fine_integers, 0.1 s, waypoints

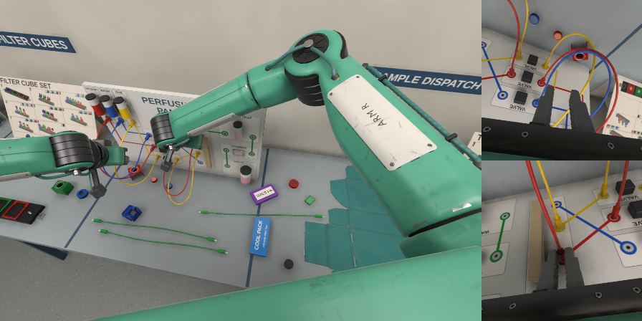R 676 63 195, 53 -19 -82, 35 94 0, 10. L 615 281 226, 57 -6 -82, 10 100 0, 22. Base. Camera 131 -9 757, 62 -11 -78, -17 -99 0
67565,6334,19539,4520,25034,-1346,1032,61495,28107,22634,1218,25313,-390,2232,0,0,0

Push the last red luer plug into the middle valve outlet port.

67529,6144,19541,4524,24980,-1392,33,61465,28106,22636,1106,25323,-362,2163,-46,10,5
